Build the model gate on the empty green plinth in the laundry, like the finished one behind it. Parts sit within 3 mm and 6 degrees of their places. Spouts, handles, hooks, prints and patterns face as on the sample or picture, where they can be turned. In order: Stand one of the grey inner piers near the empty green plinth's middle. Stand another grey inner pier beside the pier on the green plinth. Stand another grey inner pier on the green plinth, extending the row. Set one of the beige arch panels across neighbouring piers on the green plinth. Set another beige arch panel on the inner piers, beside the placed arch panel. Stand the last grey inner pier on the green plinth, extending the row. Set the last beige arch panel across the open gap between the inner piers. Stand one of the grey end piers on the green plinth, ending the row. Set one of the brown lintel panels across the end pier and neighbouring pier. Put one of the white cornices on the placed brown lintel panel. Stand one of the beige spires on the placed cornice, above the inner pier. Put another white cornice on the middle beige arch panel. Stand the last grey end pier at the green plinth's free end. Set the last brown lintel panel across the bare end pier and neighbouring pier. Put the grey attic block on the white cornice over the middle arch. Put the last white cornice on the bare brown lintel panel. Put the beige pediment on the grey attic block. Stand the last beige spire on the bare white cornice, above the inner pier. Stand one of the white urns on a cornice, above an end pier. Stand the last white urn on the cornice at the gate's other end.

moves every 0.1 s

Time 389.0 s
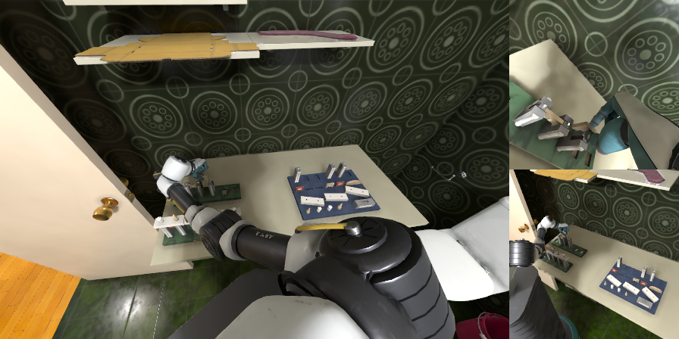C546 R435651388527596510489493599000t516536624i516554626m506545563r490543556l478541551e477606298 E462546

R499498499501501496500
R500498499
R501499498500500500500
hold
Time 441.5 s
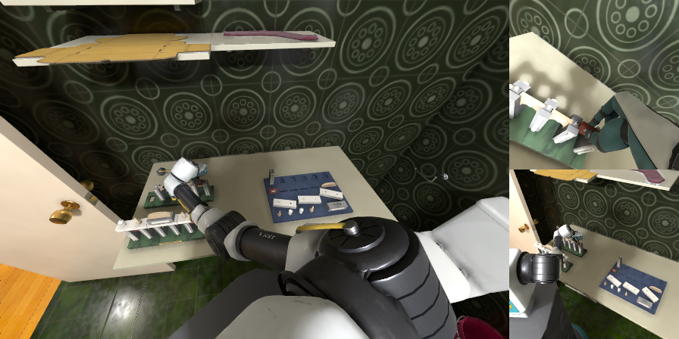C546 R428659388499600503491497600000t516538624i516555626m506545563r490543556l478542550e480608298 E462546

R501510498
R500508499
R500507499
hold
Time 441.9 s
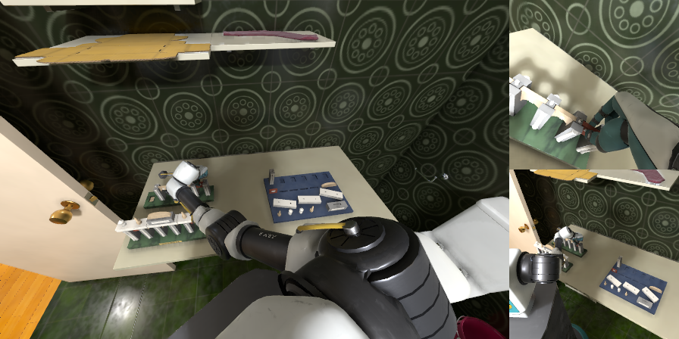C546 R428663388500600503491497600000t516538624i516555626m506545563r490543556l478542550e480608299 E462546

hold
R500498499
hold
Rt501508498i501491497
Rt500503499i500497499
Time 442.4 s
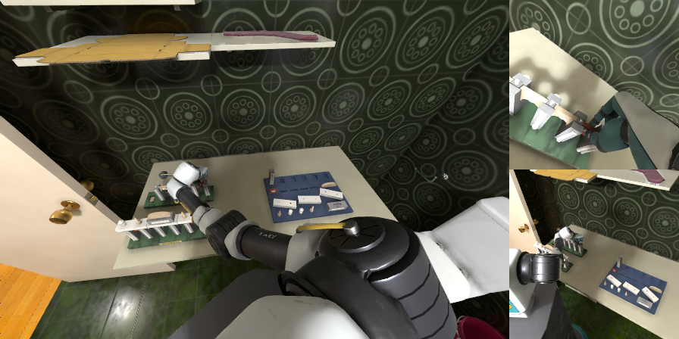C546 R428663388499600503491497600000t516537625i516555626m506545563r490543556l478542550e481608299 E462546

R500499499t500499500i500501500
R500498499t501497500i500503500
R500495498t501495500i500505500
R500488498t500493500i499507500m500499505r500498503l500498504
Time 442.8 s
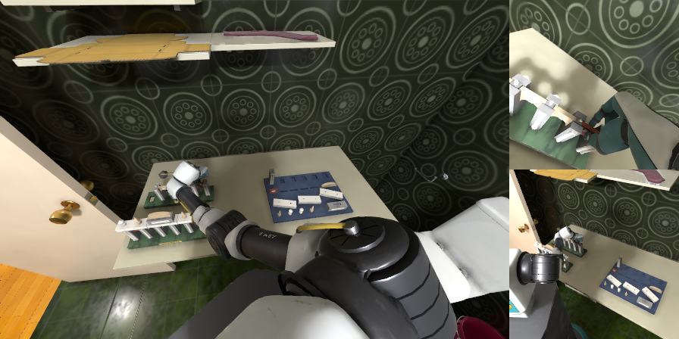C546 R428662388499600503491497600004t516533625i516559626m506545563r490543556l478542551e481608299 E462546

R501483498t499495500m500499504r500497504l500499503
R510481499t499486500i499515500m500499508r500500505l501498505
R522483498500501499500t500485500i500516500m500500505r500499503l501499503
R538488498500502498500m500501504r500500502
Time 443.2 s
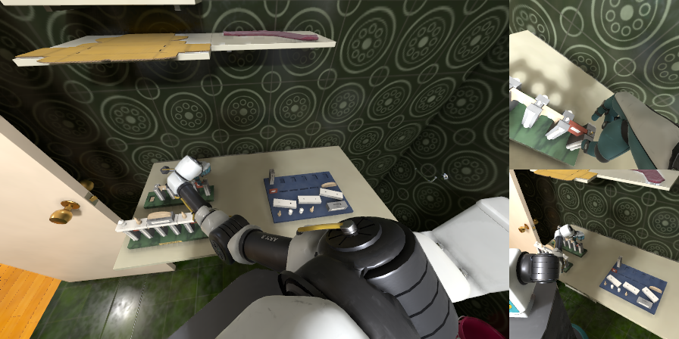C546 R434655388500600503492497600026t515518625i515576626m507544571r490541562l478539556e483611297 E462546

R549493498500503498500t500494500m500500503r500500502l500500502
R555497498499504498500r500500502
R555499499499504498500r500500502l500500502
R555501499499503497500m500500501r500500502
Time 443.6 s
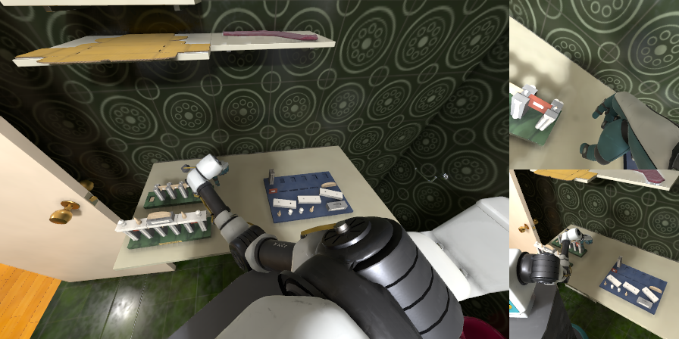C546 R457655387503600502497498600031t515515625i515579626m507543574r490541564l478539558e495620294 E462546

R555503498500503497500r500500502l501500502
R555503498500504498500
R555503498499504498500r500499501
R554503499499504498500
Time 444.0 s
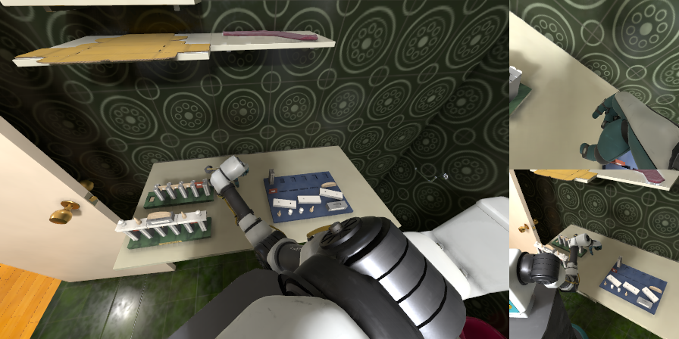C546 R480657387506600501502498600032t515514625i515579626m507543574r490540566l479539560e511627293 E462546

R554504499499504497500
R555505498500504497500
R555505498500503498500
R555506498499503498500
